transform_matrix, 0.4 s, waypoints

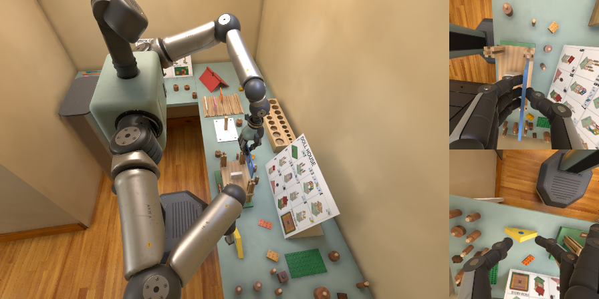R 299 -372 190, -1 0 -100, -26 97 1, 37, tips 0 -29 145, 23 102 129, 0 26 147, -23 101 131. L 459 -64 296, -8 -2 -100, 100 0 -8, 0, tips 0 9 144, 23 -8 146, 0 -8 146, -23 -9 146. Base. Camera 238 -640 1035, 12 62 -78, 99 -17 2
right matrix: -0.967 -0.255 -0.008 0.299 -0.255 0.967 0.004 -0.372 0.007 0.006 -1.000 0.190; gripper: 0.037; thumb: 0.000 -0.029 0.145; index: 0.023 0.102 0.129; middle: 0.000 0.026 0.147; ring: -0.023 0.101 0.131
left matrix: 0.002 0.997 -0.083 0.459 1.000 -0.003 -0.020 -0.064 -0.020 -0.083 -0.996 0.296; gripper: 0.000; thumb: 0.000 0.009 0.144; index: 0.023 -0.008 0.146; middle: 0.000 -0.008 0.146; ring: -0.023 -0.009 0.146
base: 0.000 0.000 0.000

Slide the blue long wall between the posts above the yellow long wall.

right matrix: -0.967 -0.255 -0.009 0.299 -0.255 0.967 0.003 -0.373 0.008 0.005 -1.000 0.190; thumb: 0.000 -0.028 0.145; index: 0.023 0.103 0.130; ring: -0.023 0.103 0.128
left matrix: 0.009 0.996 -0.087 0.458 1.000 -0.010 -0.010 -0.066 -0.011 -0.087 -0.996 0.288; thumb: 0.000 -0.014 0.131; index: 0.023 0.006 0.139; middle: 0.000 0.005 0.140; ring: -0.023 0.006 0.139
